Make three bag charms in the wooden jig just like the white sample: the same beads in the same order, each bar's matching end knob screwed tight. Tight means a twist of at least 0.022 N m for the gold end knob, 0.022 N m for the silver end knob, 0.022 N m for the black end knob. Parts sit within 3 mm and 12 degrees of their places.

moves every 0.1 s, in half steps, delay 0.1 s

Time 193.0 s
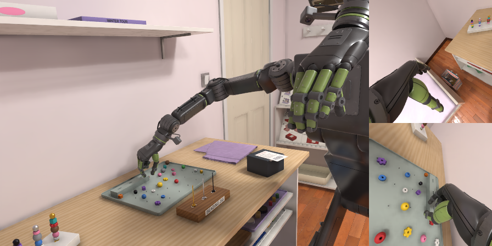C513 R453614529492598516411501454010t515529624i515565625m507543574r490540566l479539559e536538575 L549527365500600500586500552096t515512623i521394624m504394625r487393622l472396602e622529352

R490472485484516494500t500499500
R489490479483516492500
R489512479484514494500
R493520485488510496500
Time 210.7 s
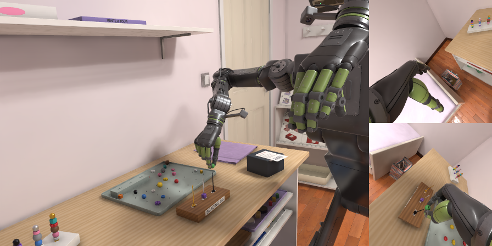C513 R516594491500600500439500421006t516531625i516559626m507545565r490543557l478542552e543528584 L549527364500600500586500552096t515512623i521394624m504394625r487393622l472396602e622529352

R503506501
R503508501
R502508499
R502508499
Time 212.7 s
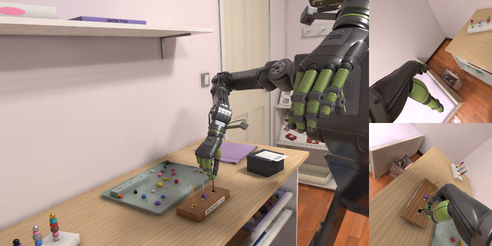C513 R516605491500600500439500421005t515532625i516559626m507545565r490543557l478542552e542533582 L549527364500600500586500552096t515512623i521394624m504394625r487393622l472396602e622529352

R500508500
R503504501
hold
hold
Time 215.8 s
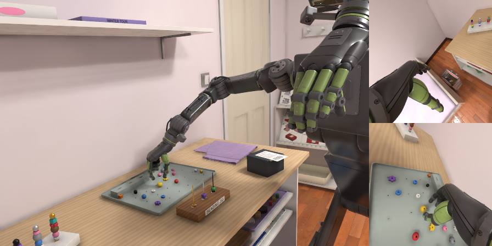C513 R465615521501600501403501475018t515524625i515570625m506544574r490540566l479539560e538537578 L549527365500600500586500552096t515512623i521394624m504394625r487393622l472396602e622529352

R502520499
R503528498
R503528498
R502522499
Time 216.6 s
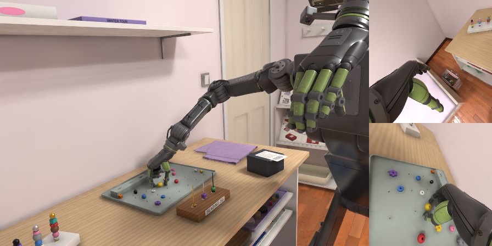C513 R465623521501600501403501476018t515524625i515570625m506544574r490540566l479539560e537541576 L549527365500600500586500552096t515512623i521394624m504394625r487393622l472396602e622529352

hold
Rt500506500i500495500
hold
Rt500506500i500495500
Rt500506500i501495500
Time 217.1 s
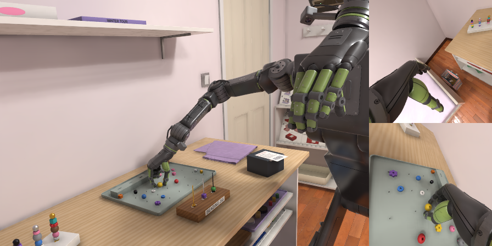C513 R465623521501600501403501476011t515529625i515565625m506544574r490540566l479539560e537541576 L549527365500600500586500552096t515512623i521394624m504394625r487393622l472396602e622529352

Rt500506500i501495500
Rt500502499i500498499
Rt500506498i500495498m500500499r500500499l500500499
Rt501508497i501492498m500500497r500500497l501500497
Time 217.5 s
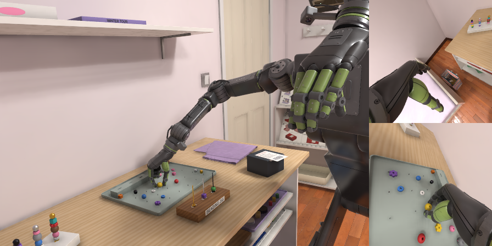C513 R465623521501600501403501476009t515530625i515564625m506544574r490540566l479539560e537541576 L549527365500600500586500552096t515512623i521394624m504394625r487393622l472396602e622529352

R502492499i501493498
R503482498m500500497r500500497
R511470495498492501500t500507498m500500497r500500497l501500497
R521462489498484501500m500500497
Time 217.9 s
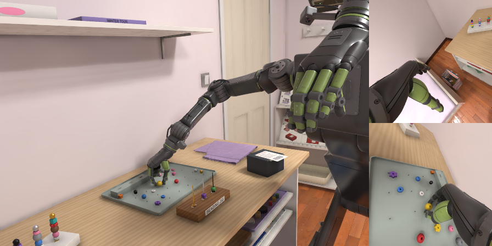C513 R466620520501600500403501474007t515531624i515563625m507544570r490540562l479539556e537539577 L549527365500600500586500552096t515512623i521394624m504394625r487393622l472396602e622529352

R538456478500476500500m500500497r500500497
R555452467500470500500m500500497r500501497l500501498
R573448458500466500500
R585444451500466500500m500500497
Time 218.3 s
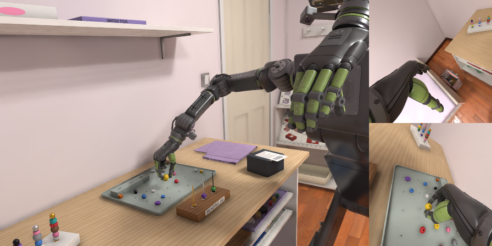C513 R477611514500600500411500455008t515531624i515563625m507544567r491541559l479540553e541532581 L549527365500600500586500552096t515512623i521394624m504394625r487393622l472396602e622529352

R592444446500466500500
R593446445500466500500r499501499l500501499
R595452444499466498500
R593454445501466497500
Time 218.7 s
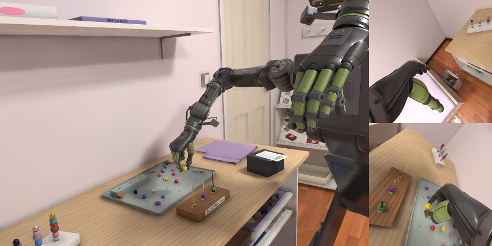C513 R496600503500600500425500434008t515531624i515563625m507544564r490542558l479541552e545527585 L549527365500600500586500552096t515512623i521394624m504394625r487393622l472396602e622529352

R586460450501466497500
R575468457500466500500
R559480467500470500500
R545490474499474498500
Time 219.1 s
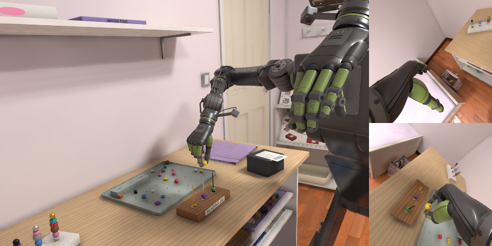C513 R513593493500600501445501416007t515531624i515563625m507544564r490542558l479541552e545526585 L549527364500600500586500552096t515512623i521394624m504394625r487393622l472396602e622529352

R530498483499480498500
R516504492500486500500
R510506496
R504504500499498498500
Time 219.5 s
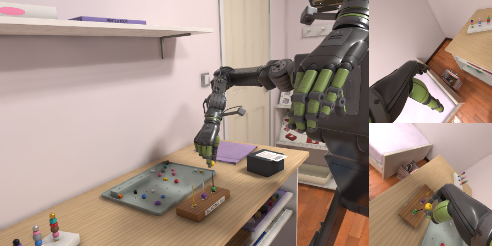C513 R516594491500600501452501412007t515531624i515563625m507544564r490542558l479541552e544527585 L549527364500600500586500552096t515512623i521394624m504394625r487393622l472396602e622529352

hold
R500498500500500500500
hold
hold
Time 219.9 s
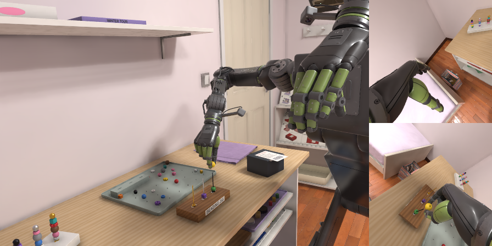C513 R516594491501600500453501412007t515531624i515563625m507544564r490542558l479541552e544527585 L549527365500600500586500552096t515512623i521394624m504394625r487393622l472396602e622529352

R503498501
R503502501
R503506501
R503508501
R503508501
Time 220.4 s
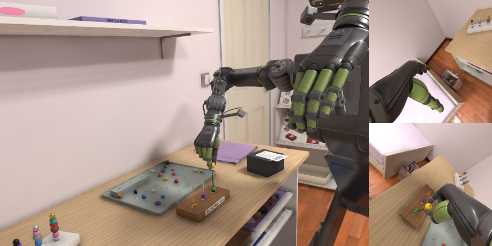C513 R516595491501600500453501412007t515531624i515563625m507544564r490542558l479541552e544527584 L549527364500600500586500552096t515512623i521394624m504394625r487393622l472396602e622529352

R503508501
R504510502
R504510502501500502500
R503508501
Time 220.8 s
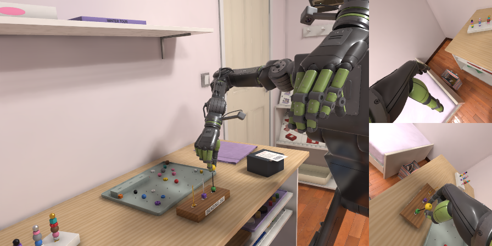C513 R516598492501600500453501412007t515531624i515563625m507544564r490542558l479541552e544528584 L549527364500600500586500552096t515512623i521394624m504394625r487393622l472396602e622529352

R502508499
R502508499
R503508501
R503508501
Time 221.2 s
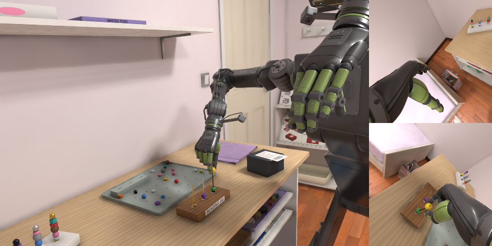C513 R516600492500600501453501412007t515531624i515563625m507544564r490542558l479541552e543529584 L549527364500600500586500552096t515512623i521394624m504394625r487393622l472396602e622529352

R503508501
R502508499
R502508499
R502508499
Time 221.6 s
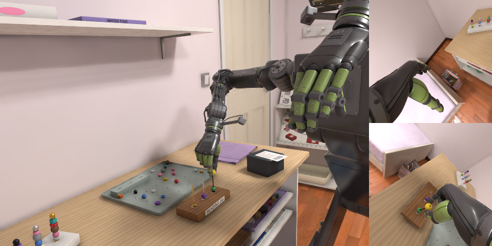C513 R516602492500600501453501412007t515531624i515563625m507544564r490542558l479541552e543530583 L549527364500600500586500552096t515512623i521394624m504394625r487393622l472396602e622529352

R503510501
R503510501
R501508502
R501508502
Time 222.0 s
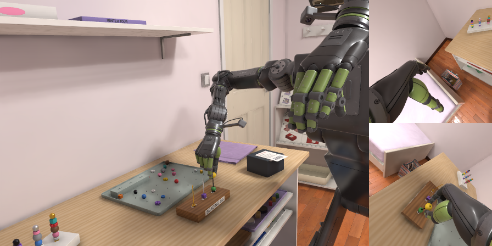C513 R516605492500600501453501412007t515531624i515563625m507544564r490542558l479541552e543531583 L549527364500600500586500552096t515512623i521394624m504394625r487393622l472396602e622529352

R503508501
R503508498
R502508499
R502508499
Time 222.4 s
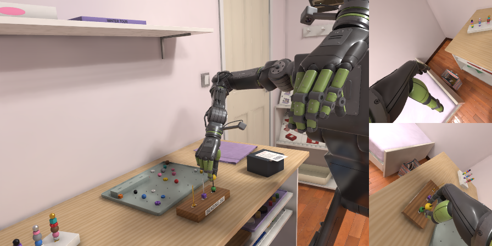C513 R516607492500600501453501412007t515531624i515563625m507544564r490542558l479541552e542532583 L549527364500600500586500552096t515512623i521394624m504394625r487393622l472396602e622529352

R503504501
hold
hold
hold
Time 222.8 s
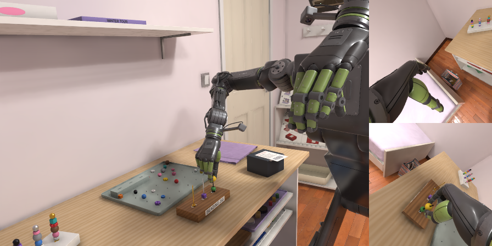C513 R516608492500600501453501412007t515531624i515563625m507544564r490542558l479541552e542532583 L549527365500600500586500552096t515512623i521394624m504394625r487393622l472396602e622529352

Rt500504499i500496499
R502496499t500501500i500499500
R502492499t500498500i500502500
R502486499t500496500i500504500
R501476502
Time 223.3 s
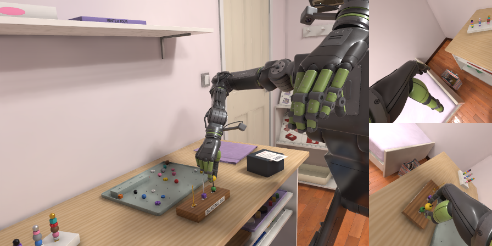C513 R516607491500600501453501412011t515529624i515566625m507544564r490542558l479541552e542532583 L549527364500600500586500552096t515512623i521394624m504394625r487393622l472396602e622529352

R503468501t500496500i500502500m500500501
R503464501m500499505r500499504l500499502
R503464501m500500506l501497503
R502470499m500500506l500499505
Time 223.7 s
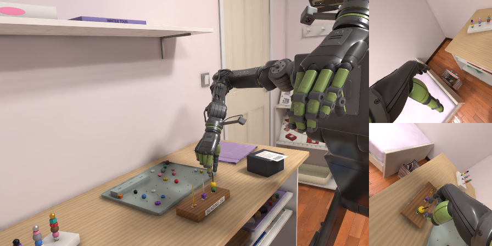C513 R516600492500600501453501412015t515526624i515568625m507543569r490541560l479540554e544529584 L549527365500600500586500552096t515512623i521394624m504394625r487393622l472396602e622529352

R502482499m500500505r500500502
R503490501r500500502l500500503
Rr500500502
Rm499500501r500500502l500500502
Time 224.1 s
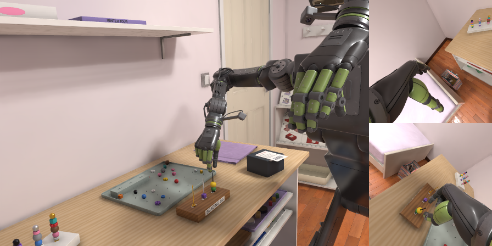C513 R516597492500600501453501412015t515525624i515568625m507543573r490541564l478539559e544528584 L549527364500600500586500552096t515512623i521394624m504394625r487393622l472396602e622529352

Rr500500502
Rr500500502
hold
Ri500501500l501500500
Rt500496501i499506501
Rt500485502i499518502
Rt500472501i499528501
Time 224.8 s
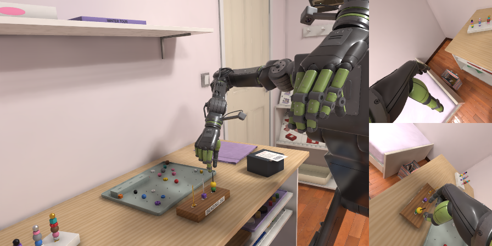C513 R516597492500600501453501412024t515521625i515575627m506543574r490541566l479539559e544528584 L549527364500600500586500552096t515512623i521394624m504394625r487393622l472396602e622529352

Rt500468498i500527498
Rt500477496i501520496
Rt500488497
hold
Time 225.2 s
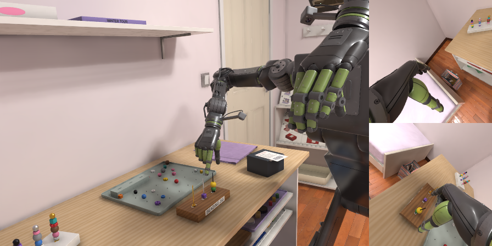C513 R516597492500600501453501412071t515488623i515605624m506543574r490541566l479539559e544528584 L549527364500600500586500552096t515512623i521394624m504394625r487393622l472396602e622529352

hold
R498498501500504500500t500510502i500494502
R492500503500508500500t500512502i500488502
R487502506498512501500t500513501
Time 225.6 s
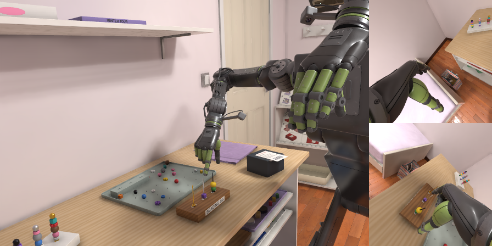C513 R515597492500600501450501413061t515496625i515600626m506543574r490541566l479539559e544528584 L549527364500600500586500552096t515512623i521394624m504394625r487393622l472396602e622529352

R479506508498514501500t500510497i500489497
R468510513500516500500t500509492i500490492
R459512514500516500500t500511485i500488484
R448514519498516501500t501510485i501489485
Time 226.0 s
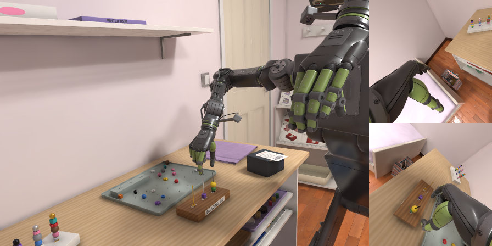C513 R509600494500600500441500419038t515510617i515583617m506543574r490541566l479539559e543529584 L549527364500600500586500552096t515512623i521394624m504394625r487393622l472396602e622529352

R442516520498516501500t501511489i501490490
R439518523498518501500t501512495i501490497
R439518523499518503500i501494499
R437518524501516502500t501503500i501495500
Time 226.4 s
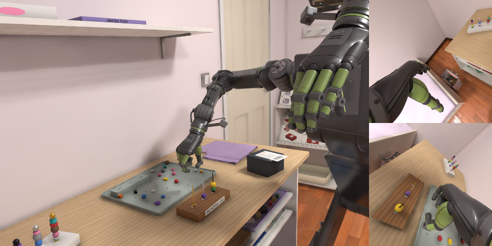C513 R495604499500600499431499428019t516523607i517571608m506543574r490541566l479539559e542531583 L549527365500600500586500552096t515512623i521394624m504394625r487393622l472396602e622529352

R437518521501516502500t500499500i500496500e484512486
R437518521499516503500t500499500
R439518523499516503500t500502500i500498500
R440520524498516501500t500504500
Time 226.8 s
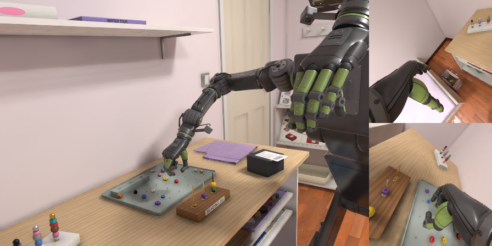C513 R481609503499600499423499436017t517524607i517567608m506543574r490541566l479539559e539534580 L549527364500600500586500552096t515512623i521394624m504394625r487393622l472396602e622529352

R439520523498518501500t500502499i500497499
R440522522501518502500t500502500i500499500
R442522520501516502500t501502499i501497499
R448522519499516503500t501501500i500501500
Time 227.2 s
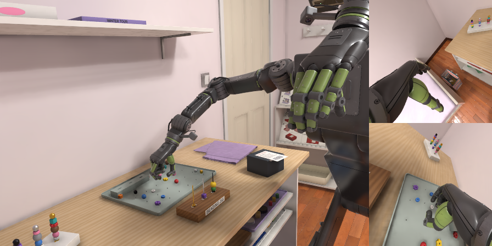C513 R468614508499600499416499446013t517527606i517566608m506543574r490541566l479539559e536539575 L549527365500600500586500552096t515512623i521394624m504394625r487393622l472396602e622529352

R458522515499516503500
R470520512499516503500
R481516507499514503500
R490512504501510502500
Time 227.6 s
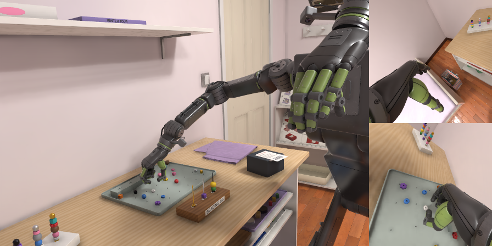C513 R460619511498600498410497456013t518527606i518567608m506543574r490541566l479539559e534543572 L549527365500600500586500552096t515512623i521394624m504394625r487393622l472396602e622529352

R496508500500506500500
R500502500500504500500
hold
hold
